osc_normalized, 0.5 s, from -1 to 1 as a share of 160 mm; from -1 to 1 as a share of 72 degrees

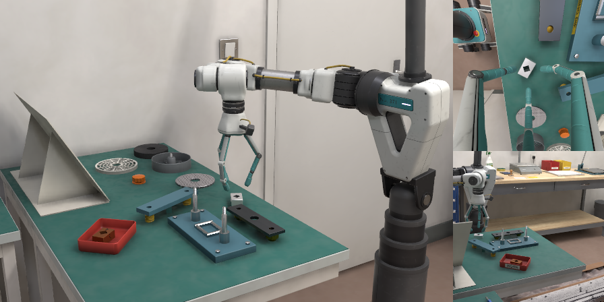R 493 -217 62, 0 0 -100, 83 -55 0, 60, tips 0 -37 200, 31 18 200, -32 19 200. Camera 1344 970 607, -55 -78 -30, -82 57 -1

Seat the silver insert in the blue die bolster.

[0.033, 0.010, -0.207, 0.001, 0.001, 0.022, 0.31, 0.000, 0.000, 0.000, 0.000, 0.000, 0.000, 0.000, 0.000, 0.000]
